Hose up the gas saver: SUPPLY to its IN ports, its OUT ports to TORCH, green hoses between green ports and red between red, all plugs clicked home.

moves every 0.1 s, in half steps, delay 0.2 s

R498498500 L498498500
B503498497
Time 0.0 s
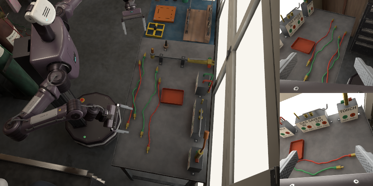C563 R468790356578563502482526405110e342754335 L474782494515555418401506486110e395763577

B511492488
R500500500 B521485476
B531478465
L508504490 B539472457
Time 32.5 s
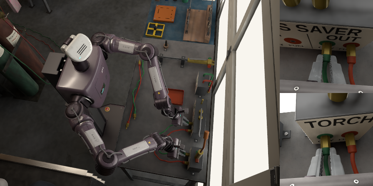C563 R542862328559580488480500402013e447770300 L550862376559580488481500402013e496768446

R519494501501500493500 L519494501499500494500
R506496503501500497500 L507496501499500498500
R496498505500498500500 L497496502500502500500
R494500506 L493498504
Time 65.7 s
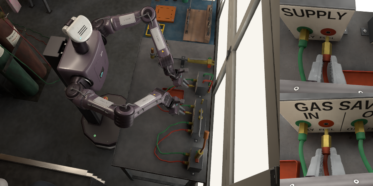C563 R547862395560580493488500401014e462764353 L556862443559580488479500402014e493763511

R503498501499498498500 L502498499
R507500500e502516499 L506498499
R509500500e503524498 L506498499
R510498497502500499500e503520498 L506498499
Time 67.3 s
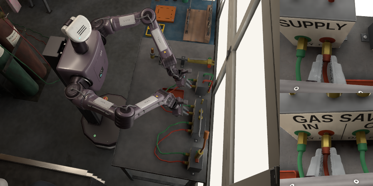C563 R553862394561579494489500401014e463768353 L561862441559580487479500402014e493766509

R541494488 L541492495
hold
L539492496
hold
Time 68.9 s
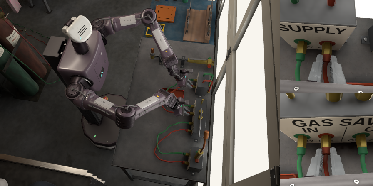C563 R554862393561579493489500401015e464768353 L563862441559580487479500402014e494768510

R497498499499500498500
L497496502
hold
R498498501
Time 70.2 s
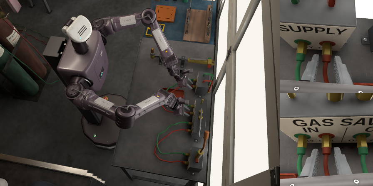C563 R554862394561579493489500401029e463768353 L563862441559580487479500402029e493768510

R481458504 L481458504
R467444507500500500503 L467444507500500500503
R450432510e480458481 L450432510e489460525
R435432512500500500517e476456479 L434432513500500500517e485456527
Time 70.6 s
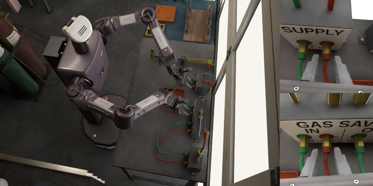C563 R552857394561579493489500401029e462765352 L561857442559580487479500402029e493765512

R426438515e474462478 L425436513
R421446515501500502528 L421446515500500500518
R427456514 L428456516
R438466512498500501507 L438466512501498502503
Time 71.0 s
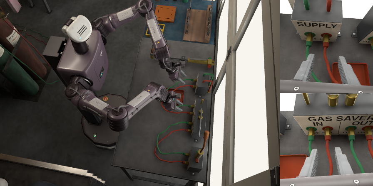C563 R539843396561579494489500401039e456756346 L548842444559580487479500402046e489755520

R456478507 L457478509
R472486504 L472488504500500500500
L487496501
hold
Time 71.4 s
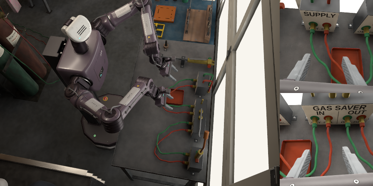C563 R526835399561579493489500401060e451751343 L535835447559580487479500402060e486751524

R498500501 L498498501
hold
hold
hold
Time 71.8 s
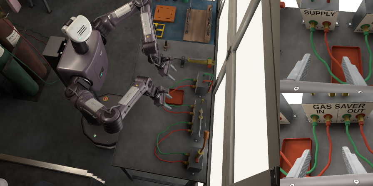C563 R524834399561579493489500401060e451750342 L533834447559580487479500402060e486751525

R497498502
hold
R497498502
hold
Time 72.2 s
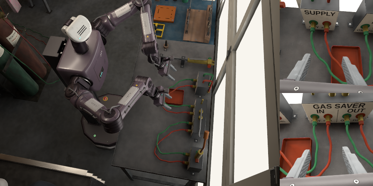C563 R524834399561579493489500401060e451750342 L533834447559580487479500402060e486751525

hold
hold
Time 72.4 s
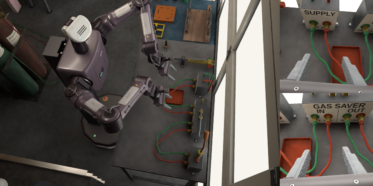C563 R524834399561579493489500401060e451750343 L533834447559580487479500402060e486751525

hold
hold
R498498501
done
